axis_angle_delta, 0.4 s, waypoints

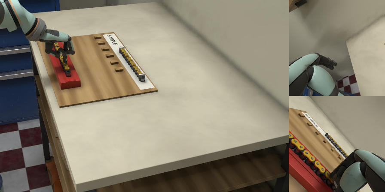R 347 -476 884, 16 -7 -99, 91 -38 17, 0, tips 18 37 67, 14 41 105, 5 37 62. L 464 -54 1176, 0 0 -100, -100 0 0, 81, tips 13 10 103, 18 -89 104, 3 -90 105. Camera -211 -1378 1426, 59 60 -54, 73 -69 4

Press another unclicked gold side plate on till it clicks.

right position: -0.1 -0.2 0.8; rotation: 0.69 0.72 -0.08 0.7; thumb: 0.0 0.0 0.0; index: 0.0 0.0 0.0; middle: 0.0 0.0 0.0
left position: 0.3 -0.2 -0.1; rotation: 0.62 0.75 0.23 0.1
